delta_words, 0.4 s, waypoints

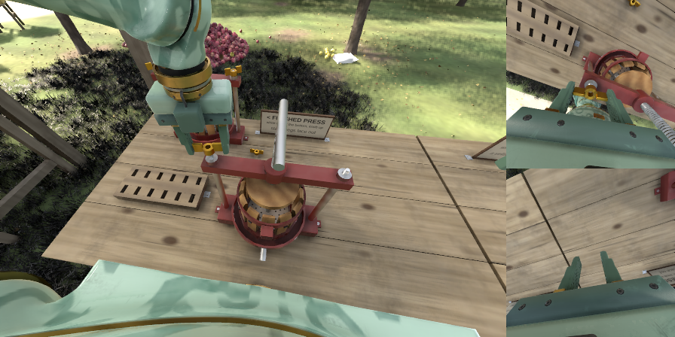R 524 270 205, 0 100 0, -97 0 23, 36. L -88 247 232, 0 100 1, 100 0 3, 57. Base. Head 9 54. Camera 1366, 0 81 59, 100 0 0

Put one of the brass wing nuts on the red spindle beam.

R right 0 L down 8 near 1 close 10 B500500500 E499500
